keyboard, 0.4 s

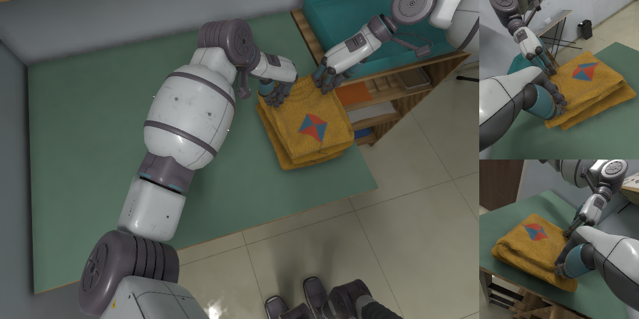R 256 636 478, -8 100 -3, -95 -9 -28, 0, tips 19 50 154, 25 67 156, 6 64 155. L 103 637 438, 3 100 1, -94 3 -34, 0, tips 22 -50 154, 34 -63 155, 6 -62 155. Base. Camera 721, 2 93 38, 100 -2 0

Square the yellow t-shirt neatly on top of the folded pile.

R> d2 f1 w4 L> a1 f1 w3
